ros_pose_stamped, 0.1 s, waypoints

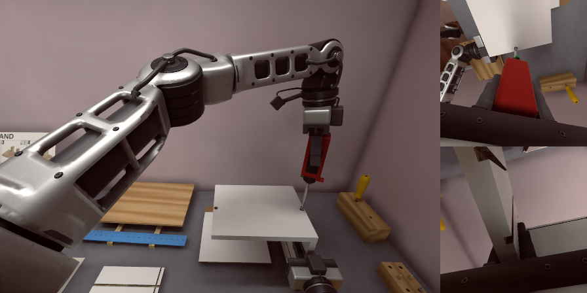R 542 44 901, 87 49 2, -49 87 0, 15. L 563 54 1155, 0 -17 -98, 100 4 0, 42. Base. Head 31 27. Camera 117 48 1370, 77 46 -45, 52 -86 0
right_pose: {position: {x: 0.5425, y: 0.0441, z: 0.9006}, orientation: {x: -0.178, y: 0.678, z: 0.184, w: 0.689}}
right_gripper: {position: 0.0148}
left_pose: {position: {x: 0.5626, y: 0.0539, z: 1.1545}, orientation: {x: 0.690, y: 0.718, z: -0.062, w: 0.062}}
left_gripper: {position: 0.0418}
base: {forward: 0.0000, left: 0.0000, turn_left: 0.000}
head: {pan: 0.545, tilt: 0.463}

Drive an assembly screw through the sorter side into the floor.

right_pose: {position: {x: 0.5431, y: 0.0442, z: 0.8993}, orientation: {x: -0.174, y: 0.680, z: 0.197, w: 0.684}}
right_gripper: {position: 0.0002}
left_pose: {position: {x: 0.5632, y: 0.0532, z: 1.1445}, orientation: {x: 0.708, y: 0.701, z: -0.060, w: 0.059}}
left_gripper: {position: 0.0317}
base: {forward: -0.0003, left: 0.0001, turn_left: 0.000}
